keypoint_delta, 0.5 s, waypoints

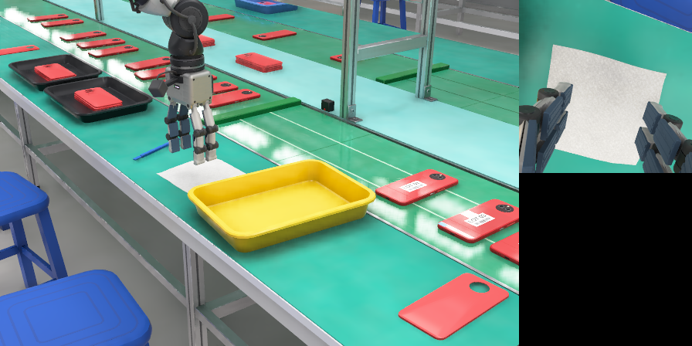R -139 487 1217, 0 100 0, -65 0 76, 72. Camera 1303, -1 41 91, 100 1 0

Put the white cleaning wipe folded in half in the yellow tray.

R513544509486501518514501486
